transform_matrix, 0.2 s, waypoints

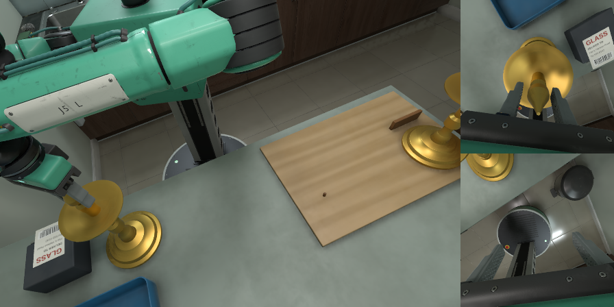R 348 -203 267, 0 1 -100, 0 -100 -1, 110. L 555 -82 257, 1 1 -100, -30 -95 -1, 45. Camera 772 263 642, -59 -9 -80, 3 99 -13
right matrix: 1.000 0.000 -0.004 0.348 0.000 -1.000 0.007 -0.203 -0.004 -0.007 -1.000 0.267; gripper: 0.110
left matrix: 0.952 -0.304 0.005 0.555 -0.305 -0.952 0.007 -0.082 0.003 -0.008 -1.000 0.257; gripper: 0.045

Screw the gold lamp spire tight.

right matrix: 1.000 0.000 -0.005 0.348 0.000 -1.000 0.007 -0.203 -0.005 -0.007 -1.000 0.267
left matrix: 0.984 0.178 0.001 0.555 0.178 -0.984 0.010 -0.082 0.003 -0.010 -1.000 0.257
